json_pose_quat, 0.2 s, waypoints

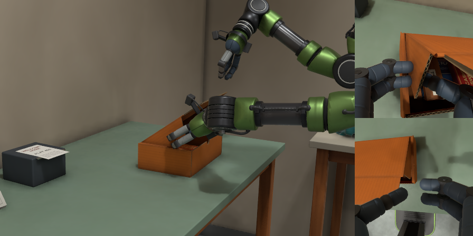R 513 -123 236, 31 15 -94, 9 -99 -13, 16, tips 0 -17 130, 12 16 130, -12 16 131. L 539 137 96, 82 -17 -54, -13 -99 11, 0, tips 0 8 129, 12 -9 130, -12 -9 130. Base. Camera -36 1316 455, 42 -88 -22, -90 -44 3
{"right": {"position": [0.513, -0.123, 0.236], "rotation": [0.073, -0.983, -0.033, -0.162], "gripper": 0.016, "thumb": [0.000, -0.017, 0.130], "index": [0.012, 0.016, 0.130], "middle": [-0.012, 0.016, 0.131]}, "left": {"position": [0.539, 0.137, 0.096], "rotation": [0.080, 0.878, -0.030, 0.472], "gripper": 0.000, "thumb": [0.000, 0.008, 0.129], "index": [0.012, -0.009, 0.130], "middle": [-0.012, -0.009, 0.130]}, "base": [0.000, 0.000, 0.000]}

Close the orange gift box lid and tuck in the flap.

{"right": {"position": [0.520, -0.057, 0.252], "rotation": [0.070, -0.993, -0.024, -0.089], "thumb": [0.000, -0.017, 0.129], "middle": [-0.012, 0.017, 0.131]}, "left": {"position": [0.539, 0.136, 0.094], "rotation": [0.083, 0.879, -0.031, 0.469], "thumb": [0.000, -0.003, 0.121], "index": [0.012, -0.001, 0.128], "middle": [-0.012, 0.001, 0.124]}}
